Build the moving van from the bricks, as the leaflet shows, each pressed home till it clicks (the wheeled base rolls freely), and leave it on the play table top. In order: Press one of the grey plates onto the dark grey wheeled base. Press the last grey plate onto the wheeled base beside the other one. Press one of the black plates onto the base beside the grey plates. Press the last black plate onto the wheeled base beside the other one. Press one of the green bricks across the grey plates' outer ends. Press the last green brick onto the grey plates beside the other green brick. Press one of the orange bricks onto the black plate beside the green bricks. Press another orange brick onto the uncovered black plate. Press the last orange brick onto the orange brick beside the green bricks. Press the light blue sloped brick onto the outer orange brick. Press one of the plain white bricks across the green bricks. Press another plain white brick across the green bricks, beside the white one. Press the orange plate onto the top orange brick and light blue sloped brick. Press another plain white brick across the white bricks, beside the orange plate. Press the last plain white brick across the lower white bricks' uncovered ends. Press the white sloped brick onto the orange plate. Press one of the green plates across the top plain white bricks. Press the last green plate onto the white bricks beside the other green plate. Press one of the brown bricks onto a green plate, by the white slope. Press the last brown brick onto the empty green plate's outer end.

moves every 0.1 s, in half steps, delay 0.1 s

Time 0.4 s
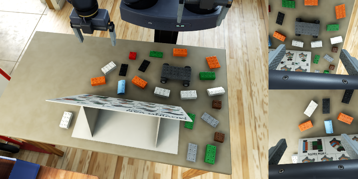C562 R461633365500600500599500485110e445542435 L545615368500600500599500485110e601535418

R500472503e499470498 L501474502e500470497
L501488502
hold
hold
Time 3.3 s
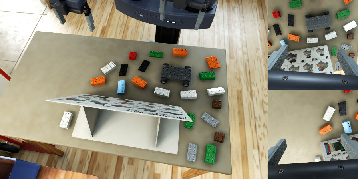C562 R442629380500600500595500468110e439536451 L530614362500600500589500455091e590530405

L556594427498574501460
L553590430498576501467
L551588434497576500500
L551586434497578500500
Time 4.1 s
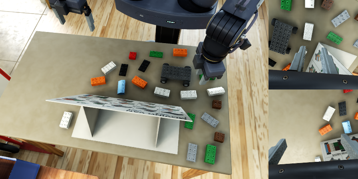C562 R442629380500600500595500468110e439536451 L552651333500600501506501400030e591543380

L551598431498576501500
L551596431498572501500
L545590442499560498500
L533572458497544500500
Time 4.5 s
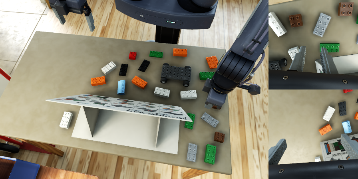C562 R442629380500600500595500468110e439536451 L562671319500600501454501411030e596560366

L519554476497528500500
L506536489
L500518497
L500504500500500500500
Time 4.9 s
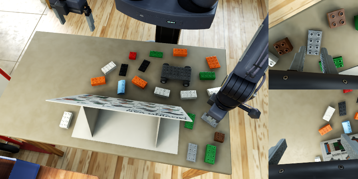C562 R442629380500600500595500468110e439536451 L567684313500600500436500423030e598570360

hold
L500498503
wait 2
L500498503
hold
L500496503
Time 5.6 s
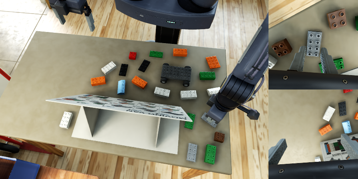C562 R442629380500600500595500468110e439536451 L567684313500600500436500423030e598571360

hold
hold
hold
L500510500
L500522500
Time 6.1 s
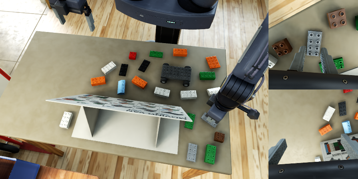C562 R442629380500600500595500468110e439536451 L567684313500600500436500423030e598571360

L500530500
L501526502
L501520502
L501516502
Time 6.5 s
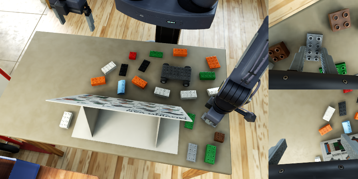C562 R442629380500600500595500468110e439536451 L567690313500600500436500423030e597574358

hold
L501502502
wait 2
L500500500500500500484
hold
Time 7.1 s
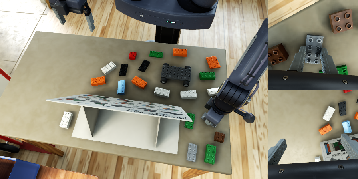C562 R442629380500600500595500468110e439536451 L567692313500600500436500423030e597576357

L500500503
hold
L500500503
hold
L500492503
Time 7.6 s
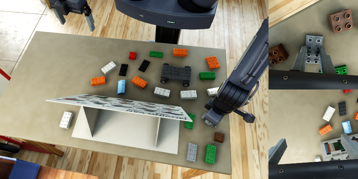C562 R442629380500600500595500468110e439536451 L567692313500600500436500423024e597576357

L498480507
L492466521500494500500
L480462544500488500500
L466464570500480500500
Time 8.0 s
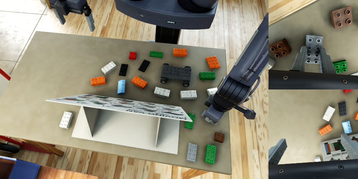C562 R442629380500600500595500468110e439536451 L566687315500600500438500421024e597572359

L456466592500472500500
L449468606500466500500
L449472609500464500500e458444531
L449476609500464500500
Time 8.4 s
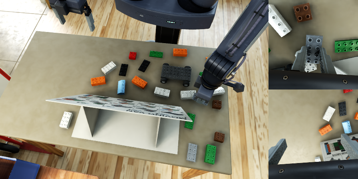C562 R442629380500600500595500468110e439536451 L556681334500600500455500411024e591560364

L450480607501464502500
L454486599501468502500
L460498582502476499500
L473510558502484499500
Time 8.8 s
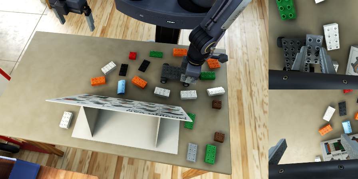C562 R442629380500600500595500468110e439536451 L546678354500600500477499403024e580550371

L487520530
L496520511
hold
hold
